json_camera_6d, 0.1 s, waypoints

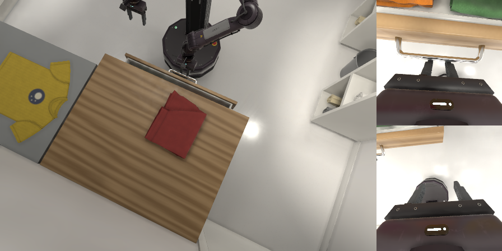R -280 -583 1208, -8 35 93, -91 -41 8, 73. L -24 -314 1344, -16 52 84, -91 -41 8, 30. Base. Camera 2011, 0 -19 -98
{"right": {"position": [-0.280, -0.583, 1.208], "rotation": [-0.414, 0.842, -0.347, -0.907, -0.413, 0.079], "gripper": 0.073}, "left": {"position": [-0.024, -0.314, 1.344], "rotation": [-0.388, 0.751, -0.535, -0.908, -0.412, 0.080], "gripper": 0.030}, "base": [0.000, 0.000, 0.000]}

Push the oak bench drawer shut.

{"right": {"position": [-0.280, -0.582, 1.209], "rotation": [-0.414, 0.845, -0.339, -0.907, -0.414, 0.076], "gripper": 0.073}, "left": {"position": [-0.042, -0.277, 1.336], "rotation": [-0.395, 0.772, -0.498, -0.908, -0.411, 0.082], "gripper": 0.030}, "base": [-0.001, 0.000, 0.000]}
